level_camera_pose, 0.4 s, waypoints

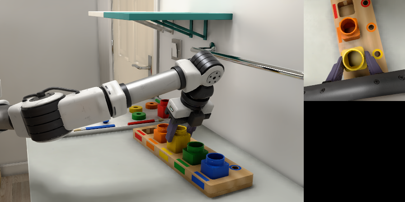R 75 329 875, -22 88 41, 89 1 46, 49. Base. Camera 402, 0 26 97, 100 -1 0
R519582469478588541589501546049 B500500500

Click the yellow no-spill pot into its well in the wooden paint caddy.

R518590469478588541589501547040
